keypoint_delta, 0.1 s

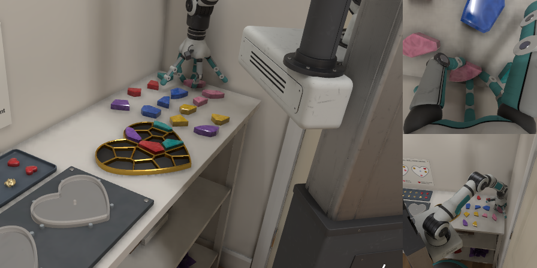R 30 516 1295, 0 100 0, -40 0 92, 41, tips 0 -28 147, 113 -36 129, 17 23 147, -17 23 147, -111 -36 131. Base. Camera 535, 6 48 87, 99 -12 0

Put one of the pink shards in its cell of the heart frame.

R500500500492499516507499483t500504500i499500501m497496500r502497500l498499498 B500500500
